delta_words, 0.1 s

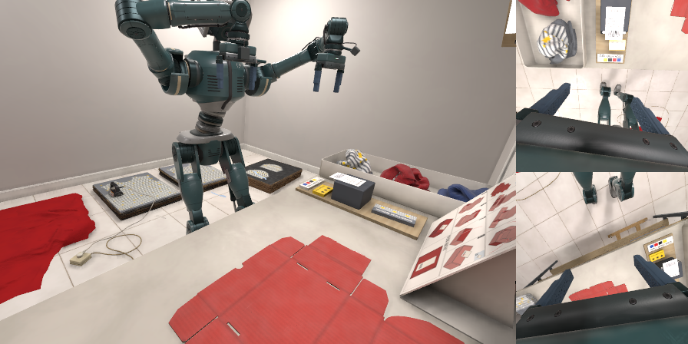R -68 33 851, 0 100 0, 81 0 58, 110. L 269 26 990, 0 100 0, -81 0 -58, 110. Base. Camera 1223, 3 37 93, 100 -7 0

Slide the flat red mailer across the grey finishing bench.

R right 0 L right 0 B512467508
